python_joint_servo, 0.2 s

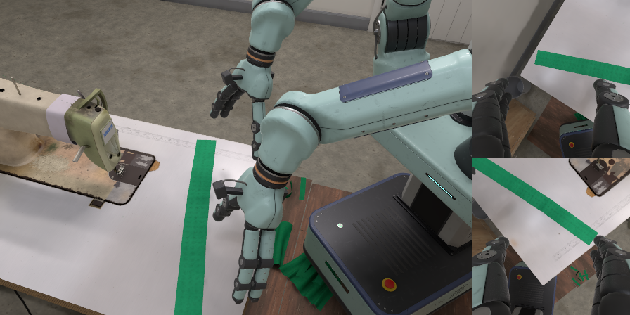R joints -59 34 -61 115 15 35 64, 591 -164 903, 32 6 -94, 5 -100 -5, 152, tips 0 -92 177, 15 90 178, -15 90 178. L joints -6 41 14 85 146 -55 -43, 747 120 903, 38 1 -92, -18 -98 -8, 152, tips 0 92 177, 15 -91 178, -15 -91 178. Torso joints 395. Camera 920 481 1564, -31 -62 -72, -89 45 -1
right.servo_j([-1.032, 0.594, -1.073, 2.013, 0.260, 0.616, 1.110])
right.gripper.move(0.152)
right.move_thumb(0.000, -0.092, 0.177)
right.move_index(0.015, 0.090, 0.178)
right.move_middle(-0.015, 0.090, 0.178)
left.servo_j([-0.101, 0.715, 0.247, 1.487, 2.541, -0.962, -0.758])
left.gripper.move(0.152)
left.move_thumb(0.000, 0.092, 0.177)
left.move_index(0.015, -0.091, 0.178)
left.move_middle(-0.015, -0.091, 0.178)
torso.move(0.395)

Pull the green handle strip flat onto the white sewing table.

finish()
